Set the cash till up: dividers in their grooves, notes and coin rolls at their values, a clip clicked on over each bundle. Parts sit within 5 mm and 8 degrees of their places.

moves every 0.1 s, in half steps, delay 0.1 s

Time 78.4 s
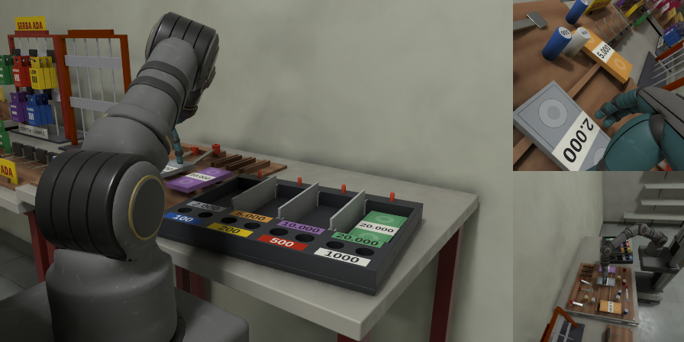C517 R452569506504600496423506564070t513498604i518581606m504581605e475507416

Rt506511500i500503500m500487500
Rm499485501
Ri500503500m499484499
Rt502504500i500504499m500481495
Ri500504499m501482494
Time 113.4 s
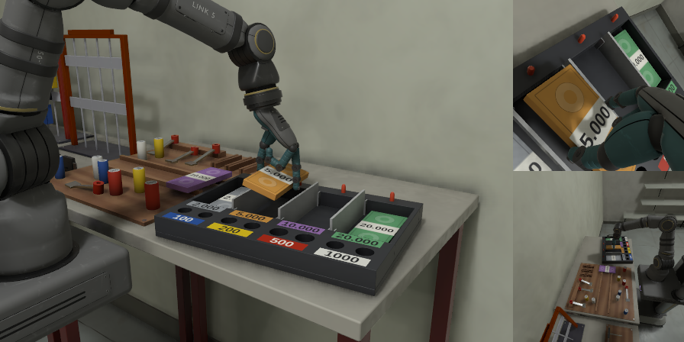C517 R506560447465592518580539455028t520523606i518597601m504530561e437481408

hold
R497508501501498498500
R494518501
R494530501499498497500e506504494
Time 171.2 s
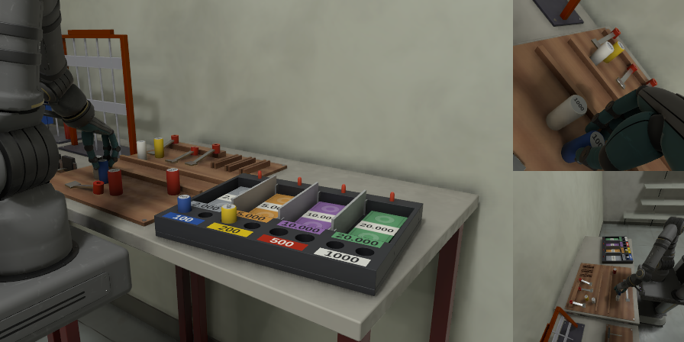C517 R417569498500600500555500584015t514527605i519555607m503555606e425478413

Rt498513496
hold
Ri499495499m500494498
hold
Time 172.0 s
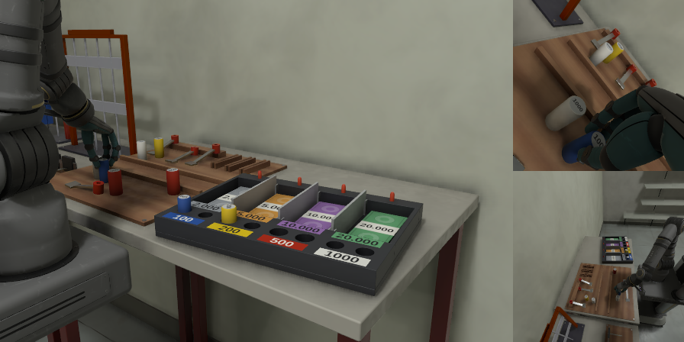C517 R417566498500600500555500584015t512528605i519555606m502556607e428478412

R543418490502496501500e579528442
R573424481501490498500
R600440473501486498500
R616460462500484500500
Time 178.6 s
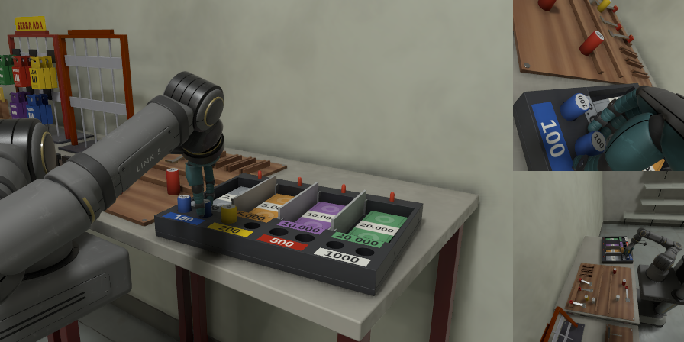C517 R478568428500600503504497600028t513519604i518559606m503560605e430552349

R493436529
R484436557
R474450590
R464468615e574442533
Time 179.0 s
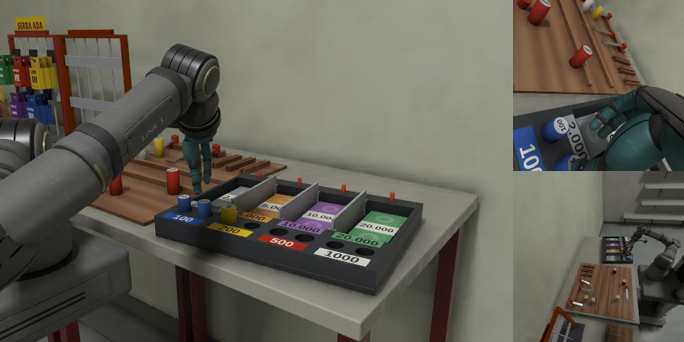C517 R476558436500600502504498600035t512516604i518563606m503563605e437544350

R459486631500500500500e581438541
R457496637e586438552
R457502637
R457504637
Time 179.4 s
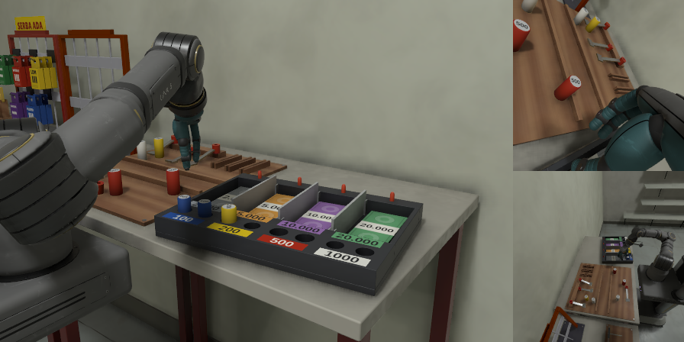C517 R469556457500600501504499600035t512516604i518563606m503563605e451532359

R457506637
R457506637
R459506638
R457504637500500500500e552430628
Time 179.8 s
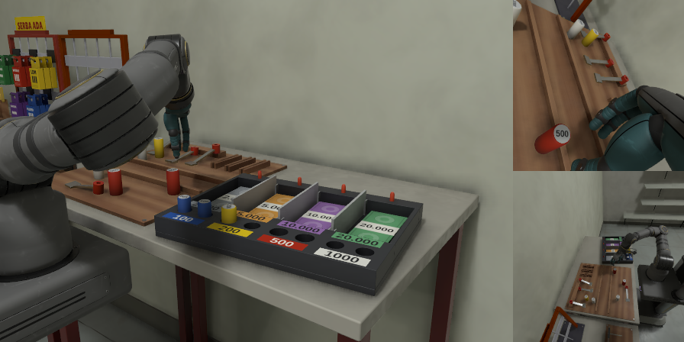C517 R461557480500600501504499600035t512516604i518563606m503563605e463519375

R459504638e544440637
R459504638
R460504637
R458504635
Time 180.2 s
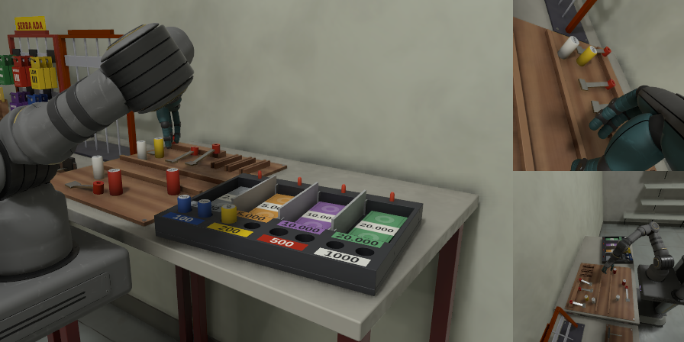C517 R454557503500600500504500600035t512516604i518563606m503563605e468509399

R458504635e497478642
R460504637500502500500e491492643
R461504638e483504642
R461506638e475514639
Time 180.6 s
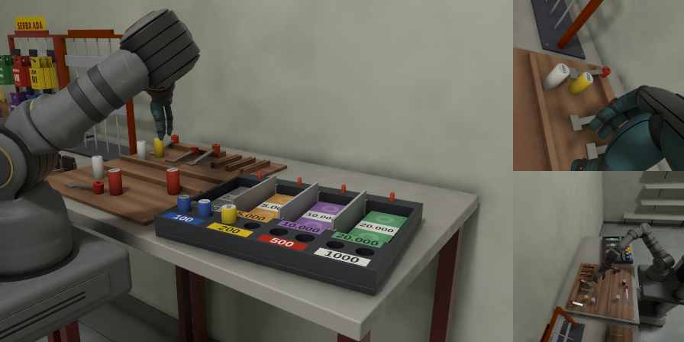C517 R446558525500600500505500600035t512516604i518563606m503563605e467506423

R461508635e465524635
R463514629e459532627
R469522604e461534602
R479530575
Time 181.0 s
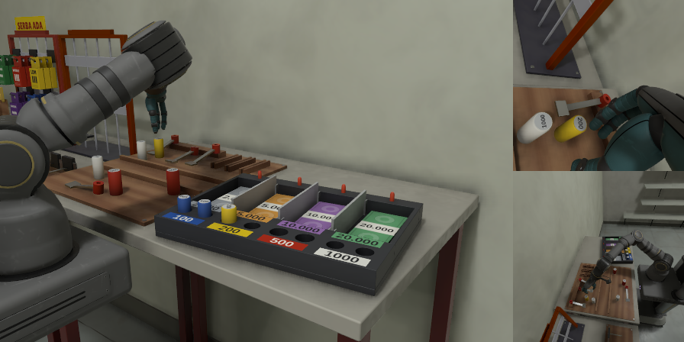C517 R439559547500600500505500600035t512516604i518563606m503563605e460511444

R492524541
R498514518
R502506504
hold
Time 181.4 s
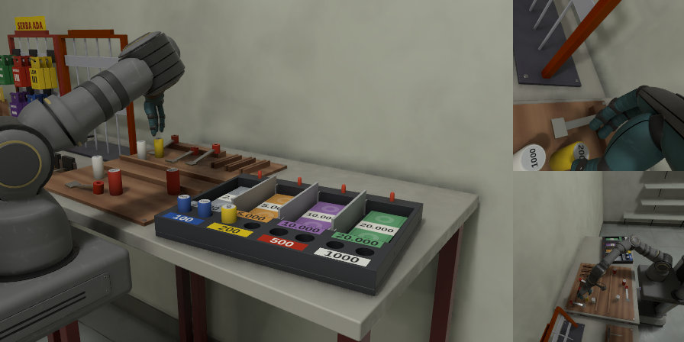C517 R437563552500600500505500600035t512516604i518563606m503563605e458513449

hold
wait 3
R502498497
hold
hold
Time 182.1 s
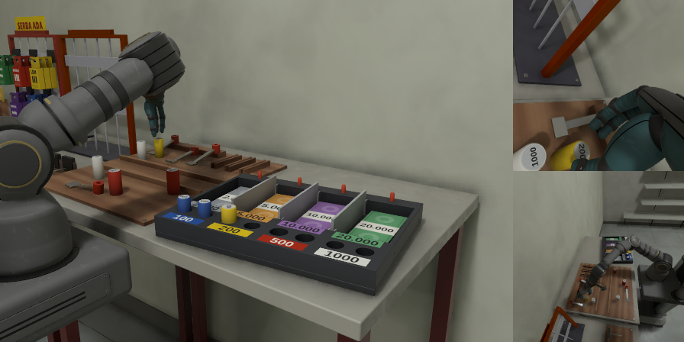C517 R438563551500600500505500600035t512516604i518563606m503563605e458513449

hold
hold
R501512498
R502524497
R502534497
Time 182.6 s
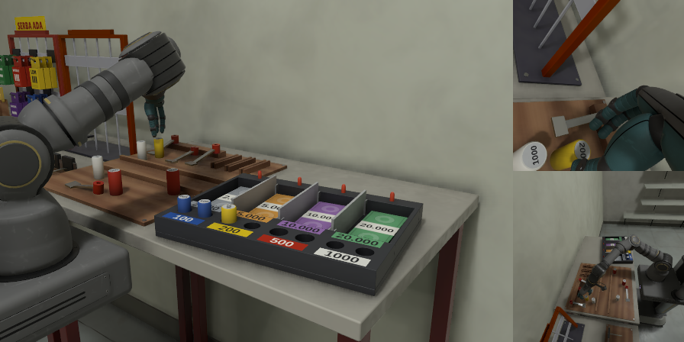C517 R438564551500600500505500600035t512516604i518563606m503563605e458514449

R502534497
R502524497
R501512498
hold
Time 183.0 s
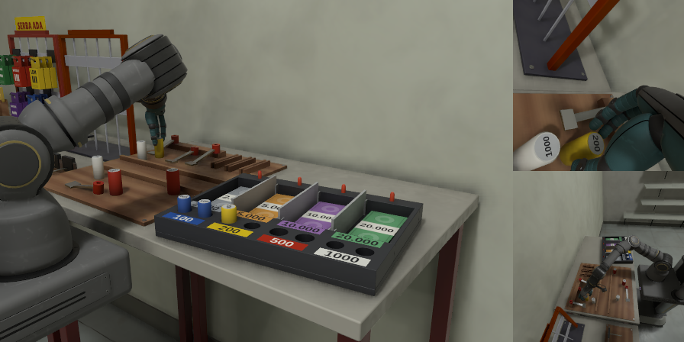C517 R438569551500600500505500600035t512516604i518563606m503563605e459514449

hold
hold
Rt501507500i500494500m500495500
Rt500507501i502496501m500496501
Rm500496501
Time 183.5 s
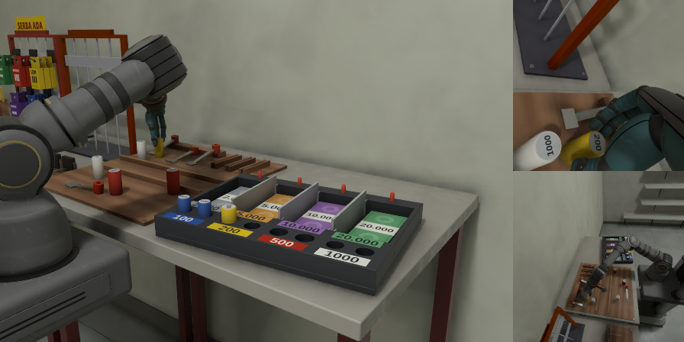C517 R438569551500600500505500600027t513520605i518559606m503560606e459514449

Rt500507500i501496500m500495500
Rt501509499i500494499m500494499
Rt501510499i499494499m500494499
Rt501511498i499495499m500494499
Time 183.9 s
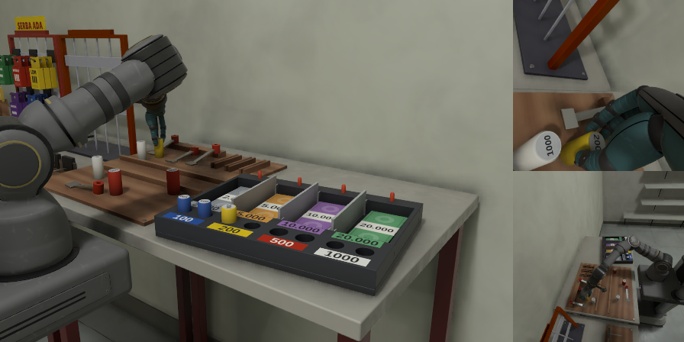C517 R438569551500600500505500600018t513525605i519556606m503557606e459514449

Rt501512498i499496500
Rt500513497
Rt499513497
Rt498513497
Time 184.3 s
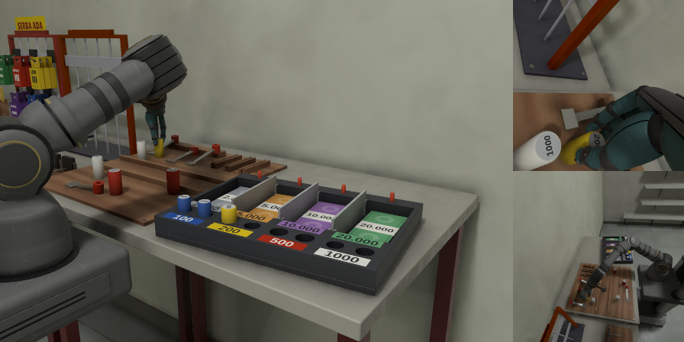C517 R438569551500600500505500600017t513527606i519556607m503557607e459514449

hold
hold
hold
R506480492499502502500
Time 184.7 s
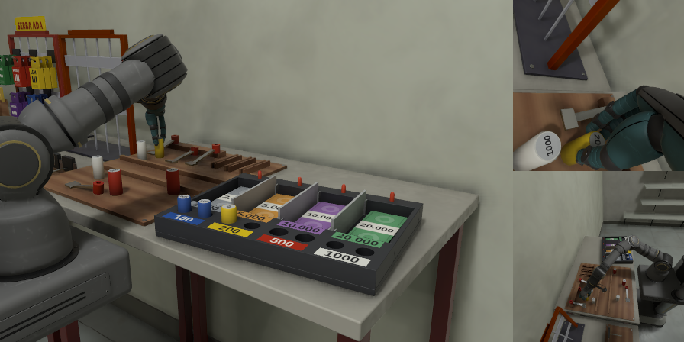C517 R438569551500600500505500600017t512527606i519556607m503557607e459514449

R511462481499504502500
R523448451500510500500e517468449
R535450418500514500500
R546460391500518500500
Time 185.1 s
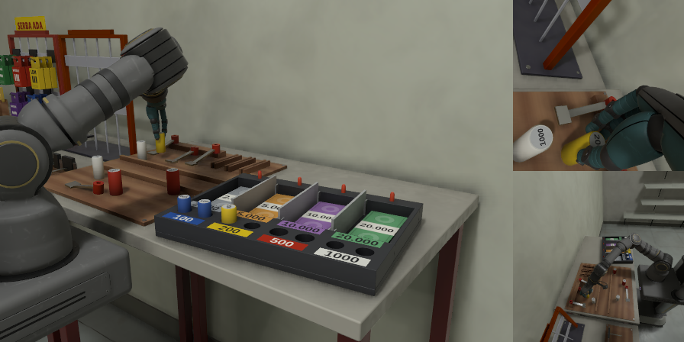C517 R441562545500600500510500600017t512527606i519556607m503558607e461510442

R552472378500518500500
R552482374500520500500e511458375
R552486374500520500500e505468374
R552486374497522501500e498476374
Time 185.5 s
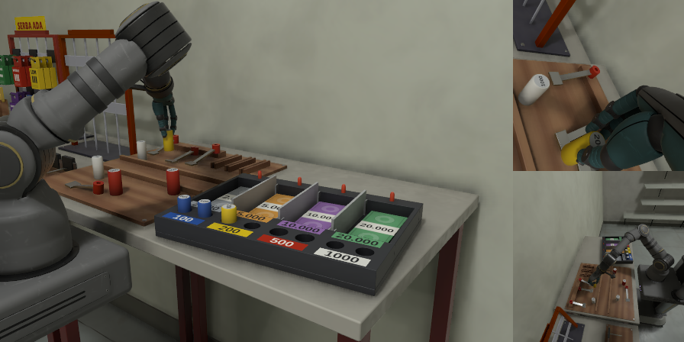C517 R450558524500600501521499598017t512527606i519556607m503558607e464502422

R552486374497520501500e490484374
R554486372497520501500e486494373
R555486373499520502500e481506370
R555486373499522502500e475516371
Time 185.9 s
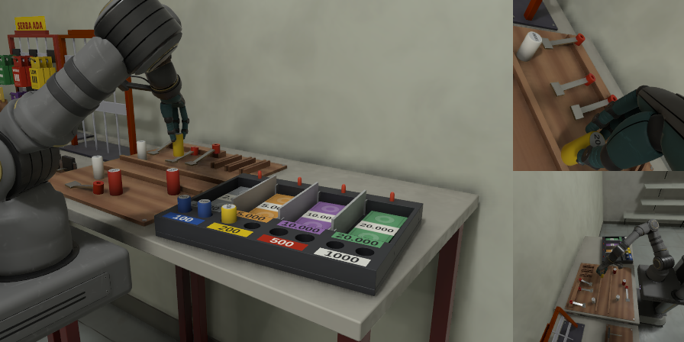C517 R459556504500600500532500595017t512527606i519556607m503558607e463500400

R555486373499522502500e470526375
R554486375498522499500e464534377
R554486375498520499500e456540382
R554486375500520500500e449548389
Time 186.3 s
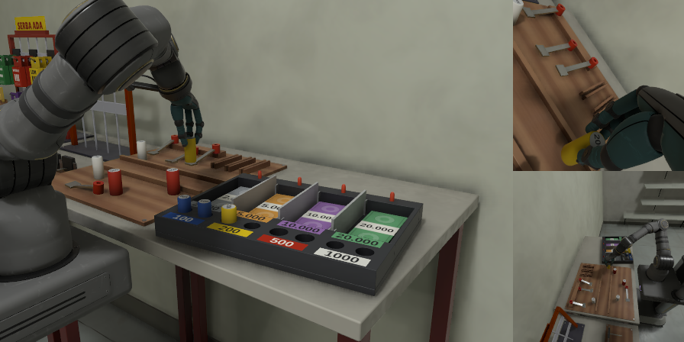C517 R468554483500600500543500590017t512527606i519556607m503558607e457506380

R555486373499520502500e443552395
R555486373499522502500e436554405
R555486373497522501500e434556415
R554486375498522499500e429554426
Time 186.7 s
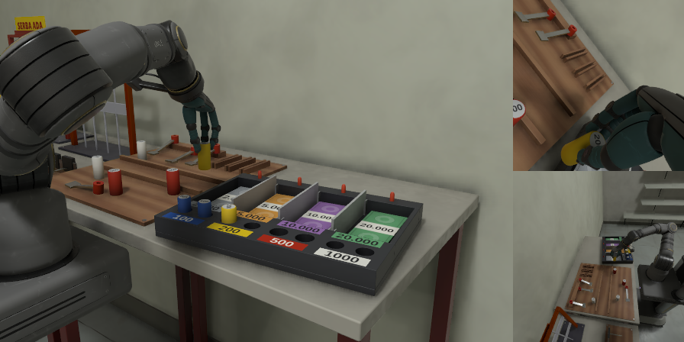C517 R477552462500600500554500584017t512527606i519556607m503558607e447514363

R554486375498520499500
R554486375500520500500
R555486373500520500500
R555492373499522502500
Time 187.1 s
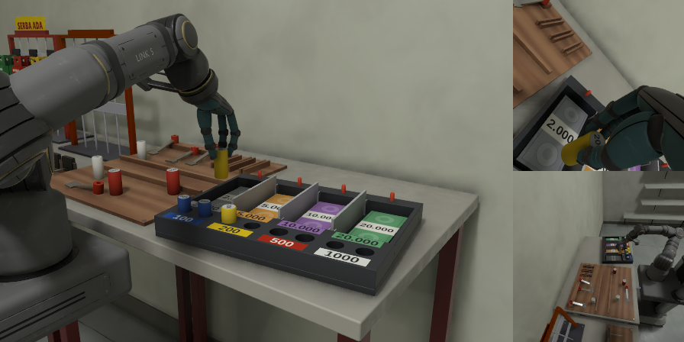C517 R486550441500600501563499578017t512527606i519556607m503558607e436523353

R553502377499520502500
R549520386497520501500
R542538401498516499500e454542482
R530552433498512499500e468540486
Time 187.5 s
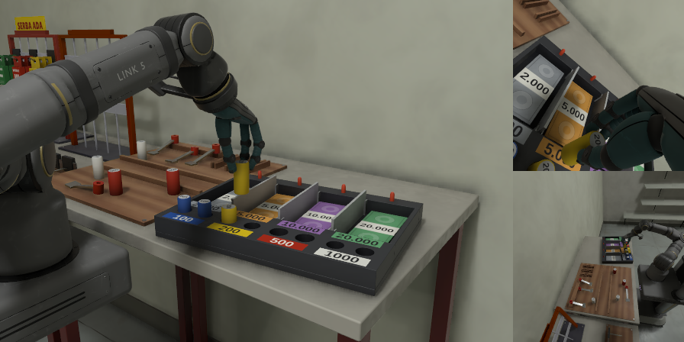C517 R495552422500600500571500570017t512527606i519556607m503558607e426529348

R516554465
R507540490
hold
hold
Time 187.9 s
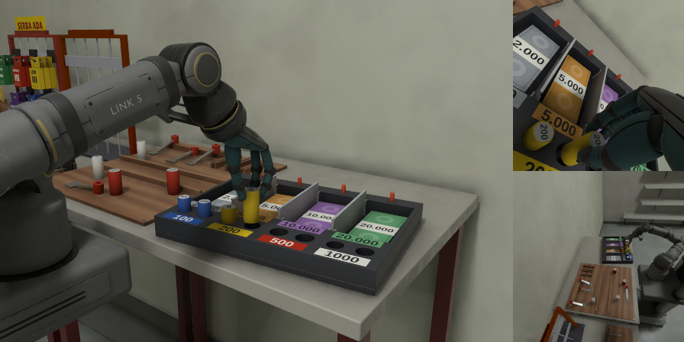C517 R497559417500600500573500568017t512527606i519556607m503558607e424534347

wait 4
R501500503
hold
hold
R502500504
R502502504503500499500
R502504504504500501500
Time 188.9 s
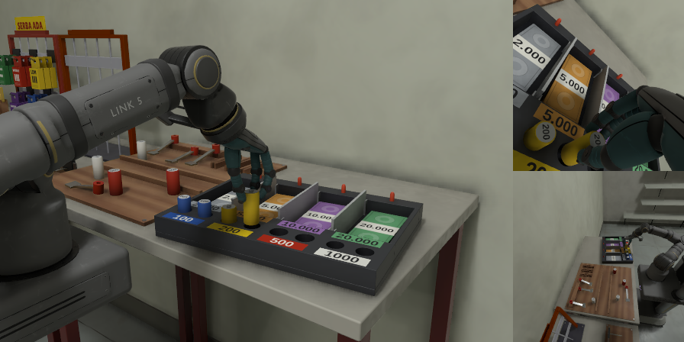C517 R497560417500600500573500568017t512527606i519556607m503558607e424534347

R502506501
R502508501
R502510501
R501512503
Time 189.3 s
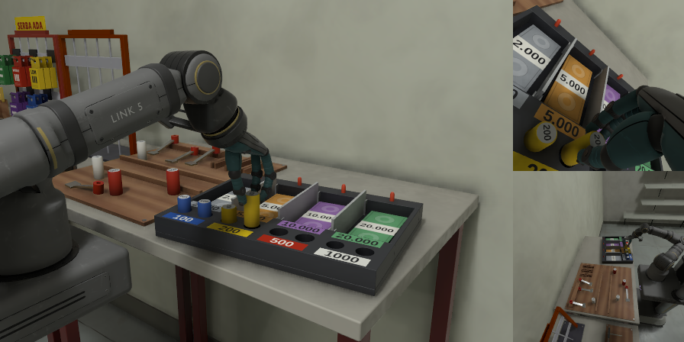C517 R497561417500600502573499568017t512527606i519556607m503558607e423535347

R501512503
R501512503
R502512501
R502512501
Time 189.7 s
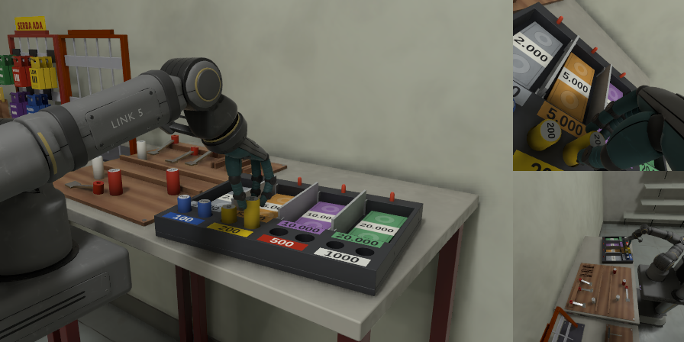C517 R497563418500600502573499568017t512527606i519556607m503558607e423536347

R502512501
R501512503
R501512503
R500512500
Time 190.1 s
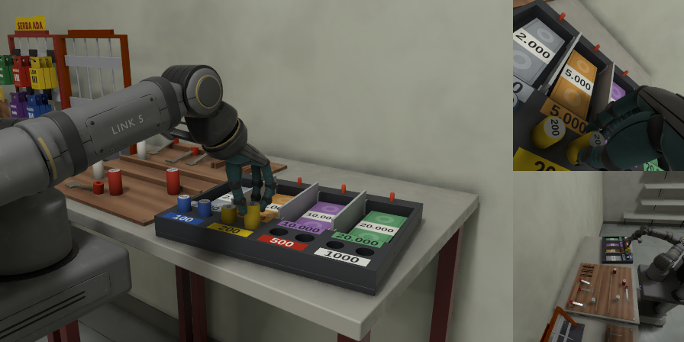C517 R497565418500600502573499568017t512527606i519556607m503558607e423536347

R500512500
R502512501
R502512501
R502510501
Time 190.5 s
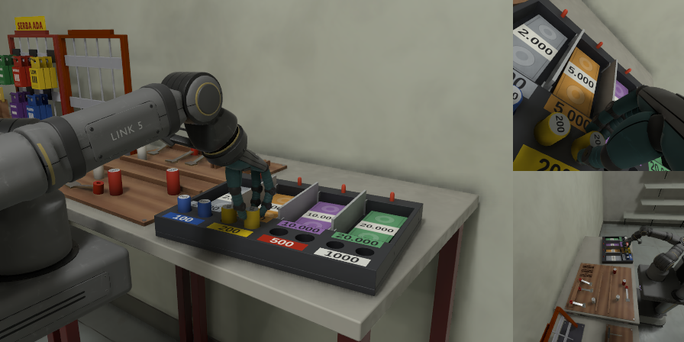C517 R497567418500600502573499568017t512527606i519556607m503558607e422537346

hold
hold
R501502503
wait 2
Rt500506499i500498500m500496499
Rt501500500i500501500m500499500
Rt500499500m500501500
Rt500499500i500502500m500502500
Rt500498500i500502500m500503500
